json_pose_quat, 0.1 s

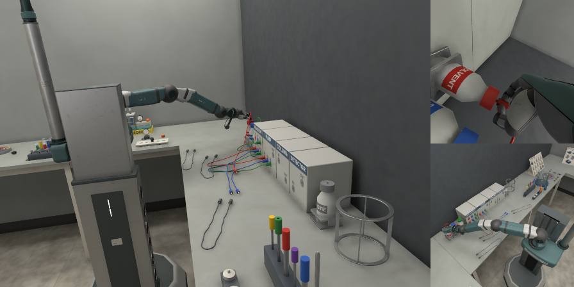R 430 -801 161, -19 -93 -32, 98 -21 4, 1, tips 17 35 105, 19 57 107, 6 45 63. Base. Camera -1364 -344 588, 95 -11 -30, -14 -99 -8
{"arm": {"position": [0.430, -0.801, 0.161], "rotation": [0.380, 0.639, 0.499, -0.444], "gripper": 0.001, "thumb": [0.017, 0.035, 0.105], "index": [0.019, 0.057, 0.107], "middle": [0.006, 0.045, 0.063]}, "base": [0.000, 0.000, 0.000]}

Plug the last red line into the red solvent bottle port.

{"arm": {"position": [0.430, -0.802, 0.154], "rotation": [0.379, 0.639, 0.501, -0.444], "gripper": 0.000, "thumb": [0.022, 0.057, 0.091], "index": [0.024, 0.037, 0.093]}, "base": [0.000, 0.000, -0.001]}
